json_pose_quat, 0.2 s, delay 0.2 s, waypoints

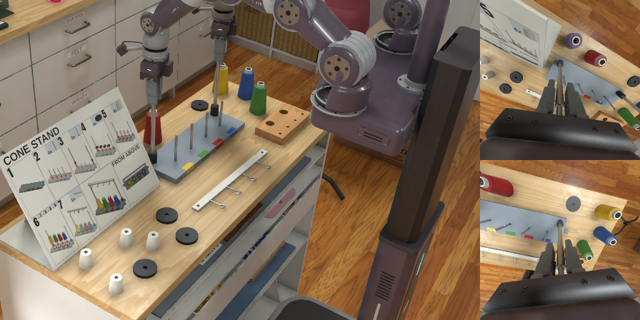R 575 -133 217, 1 0 -100, 38 -92 1, 22. L 578 195 219, 0 1 -100, 28 -96 0, 22. Base. Camera -371 1495 1188, 37 -72 -59, -85 -51 9
{"right": {"position": [0.575, -0.133, 0.217], "rotation": [0.002, 0.981, 0.194, 0.002], "gripper": 0.022}, "left": {"position": [0.578, 0.195, 0.219], "rotation": [0.002, -0.990, -0.142, -0.001], "gripper": 0.022}, "base": [0.000, 0.000, 0.000]}

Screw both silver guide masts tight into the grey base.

{"right": {"position": [0.575, -0.134, 0.218], "rotation": [0.001, 0.829, 0.559, 0.002]}, "left": {"position": [0.578, 0.195, 0.218], "rotation": [0.001, -0.858, -0.514, -0.003]}}
